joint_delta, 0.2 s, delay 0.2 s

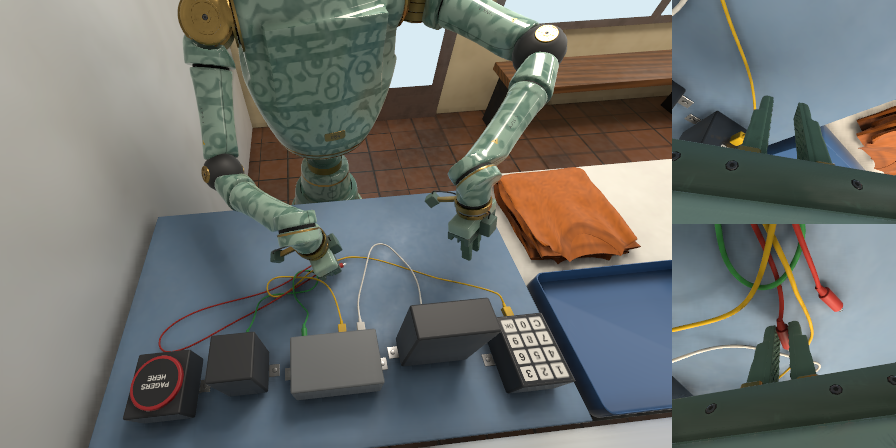R joints 35 14 -31 85 86 -120 -21, 473 -104 39, -3 33 -94, -100 -8 1, 11. L joints 90 30 -112 85 91 -78 115, 553 200 85, 26 15 -95, -48 88 1, 23. Torso joints 402. Base. Camera 830 -195 709, -57 16 -80, 29 96 -2

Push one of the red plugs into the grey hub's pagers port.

R498518532561499487677489 L499499500499499501499500 B500500500
